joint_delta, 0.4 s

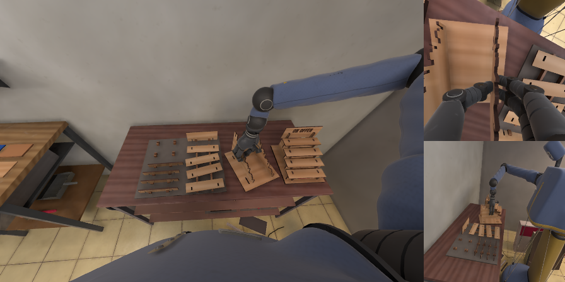R joints 98 46 -116 129 -67 -6 60, 550 -200 129, -3 8 -100, -34 94 8, 0, tips 0 -12 176, 15 11 178, -15 11 178. Torso joints 810. Camera 132 -12 800, 62 -3 -78, -5 -100 0

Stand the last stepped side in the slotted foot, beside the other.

R496499499498501495497499t500523488i500482491m500482491
